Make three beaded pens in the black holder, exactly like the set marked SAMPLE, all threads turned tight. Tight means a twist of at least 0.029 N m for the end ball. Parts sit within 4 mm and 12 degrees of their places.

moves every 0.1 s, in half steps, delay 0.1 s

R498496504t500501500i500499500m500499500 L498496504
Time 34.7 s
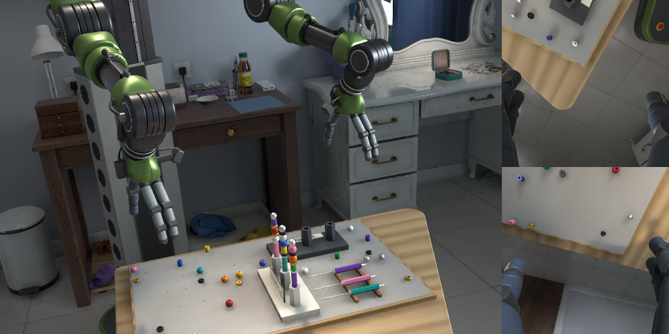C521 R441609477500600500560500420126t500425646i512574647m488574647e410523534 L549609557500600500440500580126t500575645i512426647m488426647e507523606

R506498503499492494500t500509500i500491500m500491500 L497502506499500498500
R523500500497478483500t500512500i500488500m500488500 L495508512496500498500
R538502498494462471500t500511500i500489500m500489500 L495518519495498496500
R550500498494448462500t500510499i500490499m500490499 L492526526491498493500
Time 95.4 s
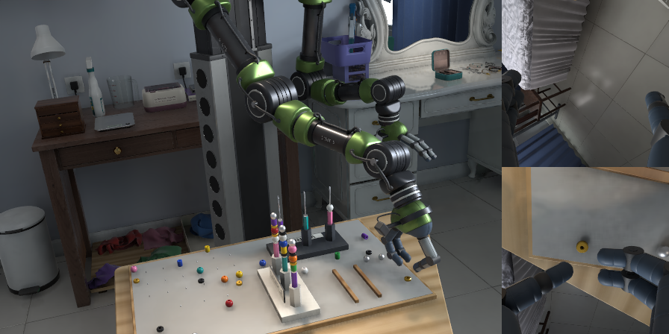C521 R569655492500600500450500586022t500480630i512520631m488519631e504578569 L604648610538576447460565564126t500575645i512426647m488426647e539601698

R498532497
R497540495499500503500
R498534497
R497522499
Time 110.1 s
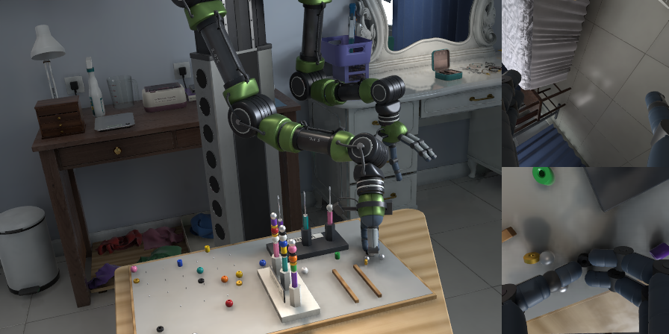C521 R554662519500600500512500599003t500488629i512512631m488506630e491595591 L604648610538576447460565564126t500575645i512426647m488426647e539601698

hold
R500492500i500496498
R498486501
R498484501t500502500i500495498
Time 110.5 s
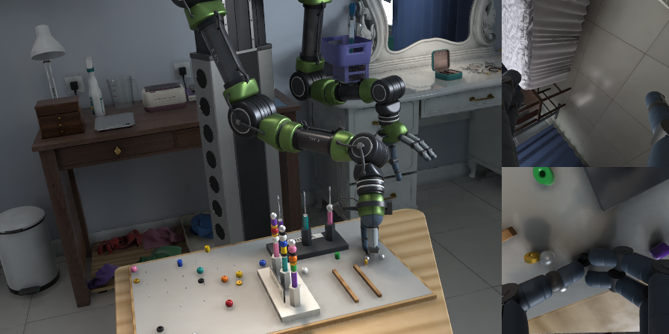C521 R555661519500600500512500599001t500490629i512512631m488506630e491595591 L604648610538576447460565564126t500575645i512426647m488426647e539601698

hold
hold
hold
hold
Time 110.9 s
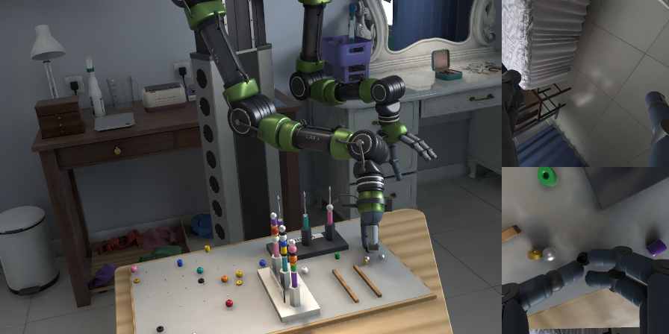C521 R554660519500600500512500599002t500490630i512511631m488506630e491595592 L604648610538576447460565564126t500575645i512426647m488426647e539601698

R497482502
R495464503500502500500
R484436505500504500500
R476414507500506500500
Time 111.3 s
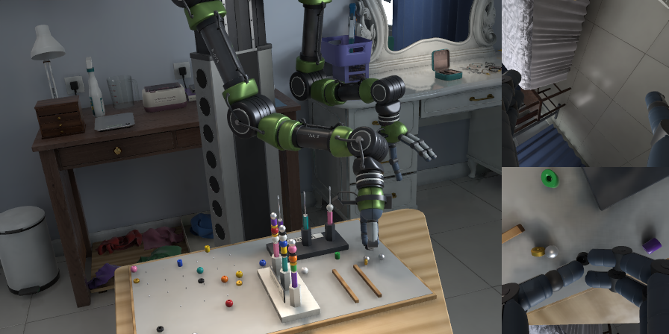C521 R554657519500600500513500599002t500490630i512511631m488506630e491595592 L604648610538576447460565564126t500575645i512426647m488426647e539601698

R466392509500508500500
R459378513500510500500t500504498m500499500
R450372513500512500500i500495498
R442374516500514500500
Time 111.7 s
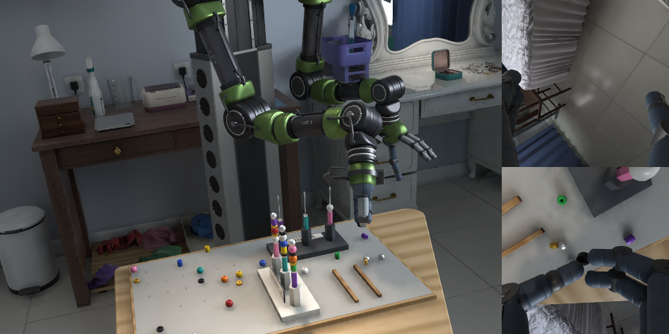C521 R548638520501600500518500598001t500490630i512511632m488506630e487597594 L604648610538576447460565564126t500575645i512426647m488426647e539601698

R426386520501514502500i500495497
R410402525501516502500
R394432530501514502500
R388456531501512502500
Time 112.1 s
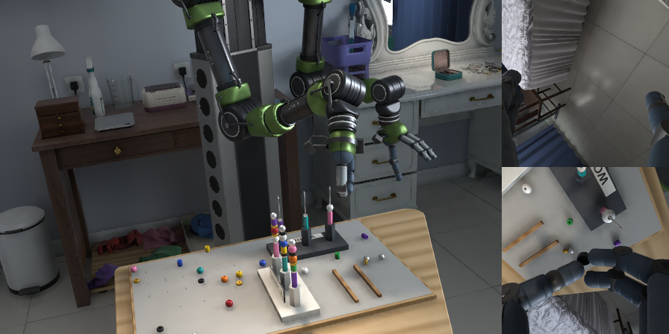C521 R536622524501600500525500597001t500490630i512511632m488506630e482598596 L604648610538576447460565564126t500575645i512426647m488426647e539601698

R401478528501510502500
R420490522
R448496514
Rt500502499m500501500
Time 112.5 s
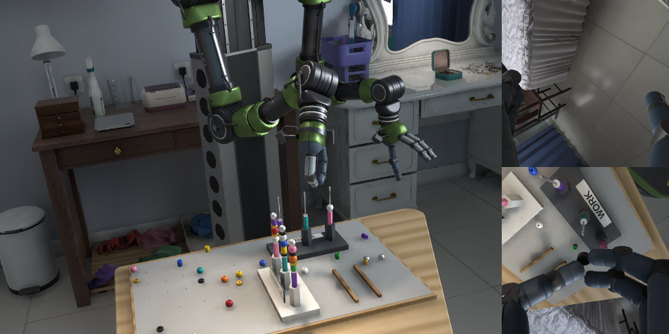C521 R523620527500600500529500596001t500490630i512511632m488506630e475601602 L604648610538576447460565564126t500575645i512426647m488426647e539601698

hold
hold
Ri500496498
hold
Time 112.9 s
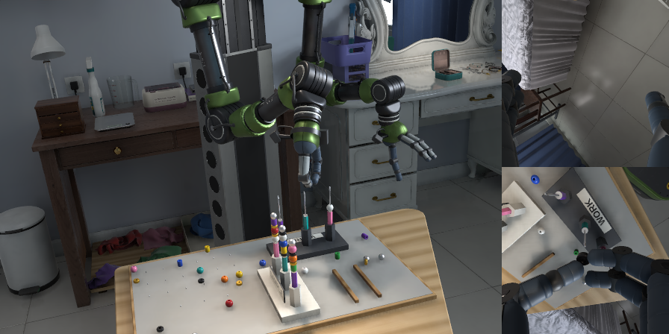C521 R521620528500600500530500595002t500490630i512511631m488506630e474601602 L604648610538576447460565564126t500575645i512426647m488426647e539601698

R497500502
R493508504
R491518508
R491524508
R492528507
R495536503
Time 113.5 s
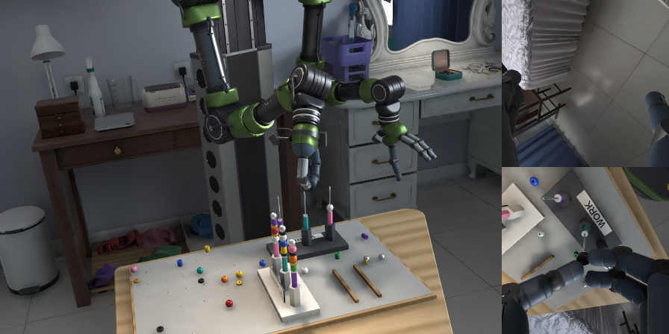C521 R520622528500600500530500596002t500490630i512511631m488506630e473602604 L604648610538576447460565564126t500575645i512426647m488426647e539601698

R497546502
R497556499
R497564499
R497562499
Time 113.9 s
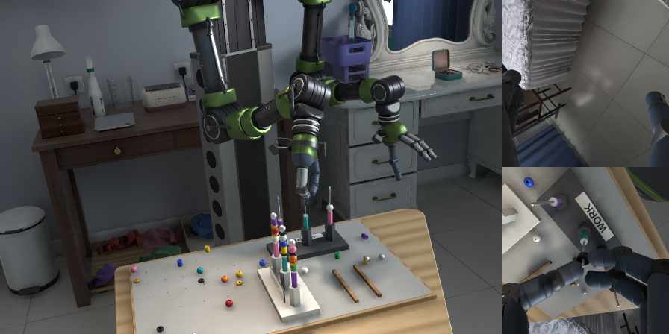C521 R520630528500600500530500595002t500490630i512511631m488506630e471602606 L604648610538576447460565564126t500575645i512426647m488426647e539601698

R498554501
R498536501
hold
hold
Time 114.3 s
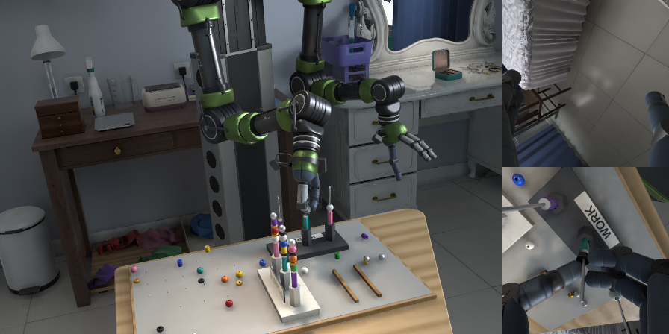C521 R520638528500600500530500596002t500490630i512511631m488506630e469602608 L604648610538576447460565564126t500575645i512426647m488426647e539601698

hold
hold
Rt500501499i500498499
Rt500500501i500499500
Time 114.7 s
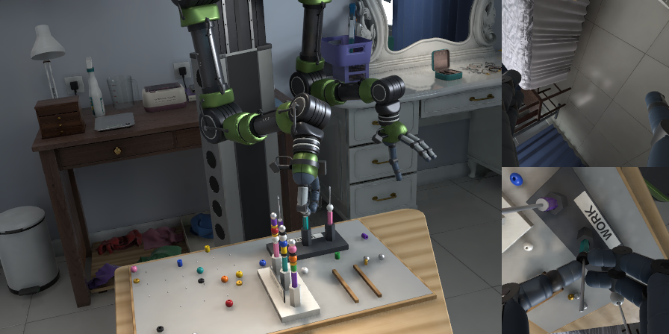C521 R520638528500600500530500595002t500490630i512511631m488506630e469602608 L604648610538576447460565564126t500575645i512426647m488426647e539601698

Rt500498500i500502500m500502500
Rt500497500i500503500m500503500
Rt500495500i500505500m500505500
Rt500491500i500509500m500510501
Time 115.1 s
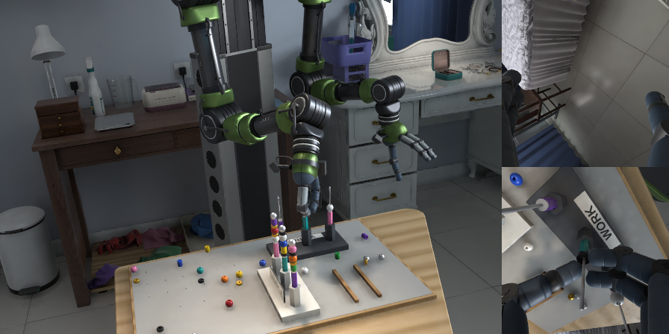C521 R520638528500600500530500596005t500488630i512513631m488508630e469602608 L604648610538576447460565564126t500575645i512426647m488426647e539601698

Ri500506500m500510501
hold
Rt500498499
Rm500502500
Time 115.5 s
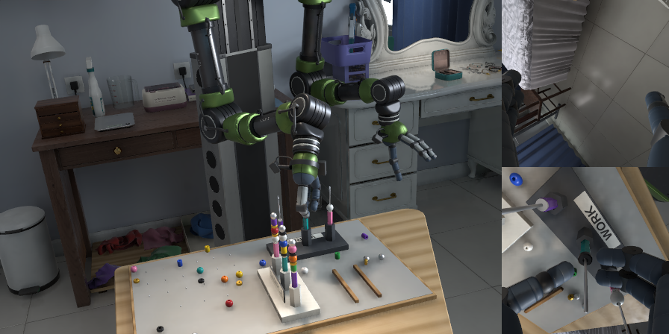C521 R520638528500600500530500596022t500480630i512519631m488518631e469602608 L604648610538576447460565564126t500575645i512426647m488426647e539601698

R498486501i500500499
R498464501
R492434502500502500500
R479408503500506500500
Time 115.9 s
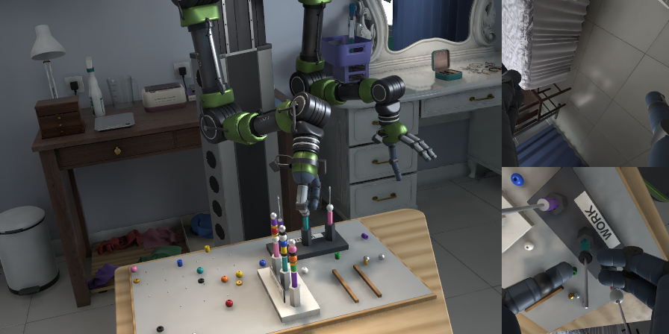C521 R520636528500600500530500595022t500479629i512519630m488519631e470602607 L604648610538576447460565564126t500575645i512426647m488426647e539601698

R450404506500514500500
R416424508500524500500
R386460512500532500500
R370496512500536500500
